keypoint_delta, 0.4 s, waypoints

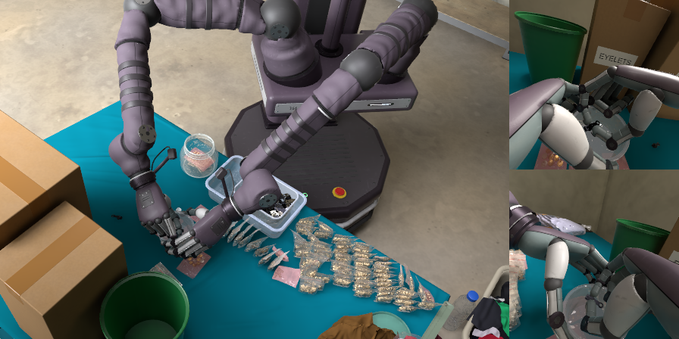R -81 1119 731, 49 86 -16, 15 -26 -95, 0, tips 17 29 122, 17 51 124, 7 36 69, -9 35 60, -23 35 54. L -95 1119 744, -72 64 28, 36 0 93, 83, tips 15 7 140, 21 -92 141, 4 -90 141, -12 -87 136, -28 -90 120. Camera 1210, 7 76 65, 100 -9 0

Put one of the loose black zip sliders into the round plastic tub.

R490474505502500515506499504t500496501i500504500m500501499r500500499l500500499 L500500500494500486505500514t500491501i500507500m500504500r500500500l500500500
